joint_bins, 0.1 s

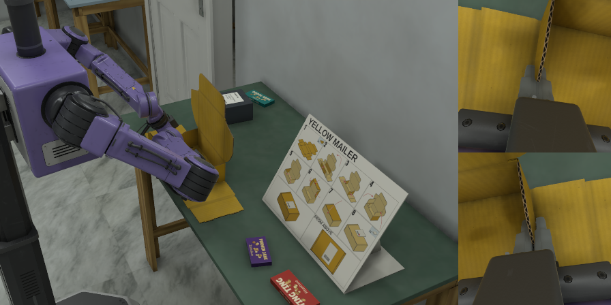R joints 52 33 85 106 -135 -93 123, 469 -85 23, 55 -8 -83, -14 -99 1, 6. L joints 65 45 76 107 -128 -67 94, 487 143 20, 44 -6 -89, -14 -99 0, 2. Torso joints 787. Base. Camera -232 -1333 1091, 44 70 -56, 84 -54 -1

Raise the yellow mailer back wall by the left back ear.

128 128 128 128 127 128 128 0 130 129 128 131 130 126 128 49 128 128 128 128
